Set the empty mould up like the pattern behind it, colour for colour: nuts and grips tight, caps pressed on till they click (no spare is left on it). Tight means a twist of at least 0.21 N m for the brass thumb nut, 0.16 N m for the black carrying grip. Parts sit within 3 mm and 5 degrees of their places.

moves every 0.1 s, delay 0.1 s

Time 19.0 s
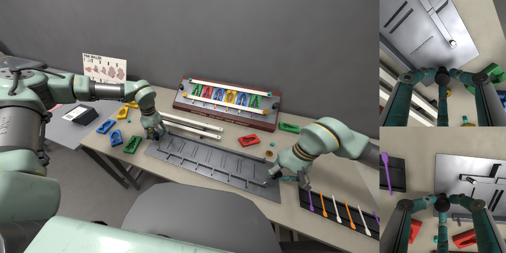C547 R588622301500600500429500570031t500476646i520511646m480512646e639568253 L458622352500600500456500410031t500523646i520488646m480488646e399541320

R499499499500434500500t500495500 L500499499500435500500t500503500m497499500
R499499498500425500500 L499499498500426500500t500503500i502499500m497499500
R499499498500423500500 L499499499500423500500t500503501i502499501m498498501
R499499499500422500500e501484504 L499499499500422500500
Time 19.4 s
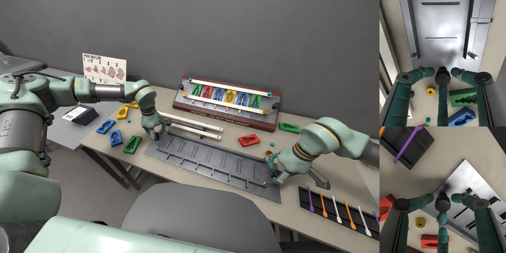C547 R588622301500600500400500507041t500471646i524514646m475515646e640565253 L458622351500600500525500403038t500527646i523486646m476487646e398544320

R499498499500422500500i501501500 L500499499500421500500
R500498499500421500500 L500499499500421500500i501500500m499500500
R500498499500421500500 L500498499500421500500
R500499499500421500500 L499498499501421500500
